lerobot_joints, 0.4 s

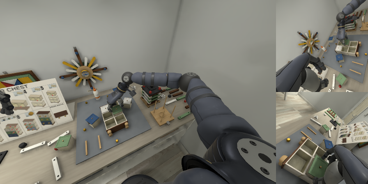R joints 82 37 -90 90 111 -58 -49, 526 -70 100, 0 1 -100, -5 100 1, 37, tips 15 10 124, 15 80 125, 6 45 63, -10 43 56, -22 42 50. L joints 148 72 -116 121 111 -71 14, 421 249 365, 0 0 -100, -82 58 0, 23, tips 15 -27 124, 24 -66 126, 7 -66 125, -10 -40 66, -21 -40 59. Torso joints 701. Base. Head -26 42. Camera 126 -36 580, 67 -32 -66, -43 -90 0
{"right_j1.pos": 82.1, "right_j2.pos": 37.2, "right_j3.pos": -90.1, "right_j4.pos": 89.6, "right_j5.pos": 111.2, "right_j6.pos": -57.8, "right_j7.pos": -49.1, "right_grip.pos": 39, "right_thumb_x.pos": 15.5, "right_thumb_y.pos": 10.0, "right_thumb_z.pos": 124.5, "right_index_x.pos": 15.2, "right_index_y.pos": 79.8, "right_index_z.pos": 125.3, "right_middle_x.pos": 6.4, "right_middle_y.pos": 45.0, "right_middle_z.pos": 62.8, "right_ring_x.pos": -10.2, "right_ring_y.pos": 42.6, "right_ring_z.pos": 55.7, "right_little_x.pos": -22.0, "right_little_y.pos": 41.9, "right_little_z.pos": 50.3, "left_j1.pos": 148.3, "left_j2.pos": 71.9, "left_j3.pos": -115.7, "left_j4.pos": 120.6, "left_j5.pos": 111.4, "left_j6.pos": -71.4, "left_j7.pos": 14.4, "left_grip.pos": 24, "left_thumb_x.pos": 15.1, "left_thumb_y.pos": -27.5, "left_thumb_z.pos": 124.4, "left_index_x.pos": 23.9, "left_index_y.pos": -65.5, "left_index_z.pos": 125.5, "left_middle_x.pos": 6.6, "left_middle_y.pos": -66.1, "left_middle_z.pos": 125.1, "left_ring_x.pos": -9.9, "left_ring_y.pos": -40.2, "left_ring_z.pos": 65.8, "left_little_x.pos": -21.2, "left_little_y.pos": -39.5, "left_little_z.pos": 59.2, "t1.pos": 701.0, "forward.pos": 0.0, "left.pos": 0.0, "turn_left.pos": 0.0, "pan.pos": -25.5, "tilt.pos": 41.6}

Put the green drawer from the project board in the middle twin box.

{"right_j1.pos": 80.9, "right_j2.pos": 37.0, "right_j3.pos": -90.3, "right_j4.pos": 89.2, "right_j5.pos": 110.6, "right_j6.pos": -57.0, "right_j7.pos": -49.7, "right_grip.pos": 23, "right_thumb_x.pos": 16.3, "right_thumb_y.pos": 24.3, "right_thumb_z.pos": 123.4, "right_index_x.pos": 16.3, "right_index_y.pos": 66.7, "right_index_z.pos": 124.4, "right_middle_x.pos": 6.4, "right_middle_y.pos": 45.1, "right_middle_z.pos": 62.7, "right_ring_x.pos": -10.3, "right_ring_y.pos": 42.8, "right_ring_z.pos": 55.4, "right_little_x.pos": -21.6, "right_little_y.pos": 41.9, "right_little_z.pos": 50.4, "left_j1.pos": 148.3, "left_j2.pos": 71.9, "left_j3.pos": -115.7, "left_j4.pos": 120.6, "left_j5.pos": 111.4, "left_j6.pos": -71.3, "left_j7.pos": 14.4, "left_grip.pos": 24, "left_thumb_x.pos": 15.1, "left_thumb_y.pos": -26.9, "left_thumb_z.pos": 124.3, "left_index_x.pos": 23.9, "left_index_y.pos": -65.6, "left_index_z.pos": 125.5, "left_middle_x.pos": 6.5, "left_middle_y.pos": -66.1, "left_middle_z.pos": 125.0, "left_ring_x.pos": -10.0, "left_ring_y.pos": -40.2, "left_ring_z.pos": 65.6, "left_little_x.pos": -20.9, "left_little_y.pos": -39.5, "left_little_z.pos": 59.3, "t1.pos": 701.0, "forward.pos": 0.1, "left.pos": 0.0, "turn_left.pos": 0.0, "pan.pos": -25.6, "tilt.pos": 41.6}
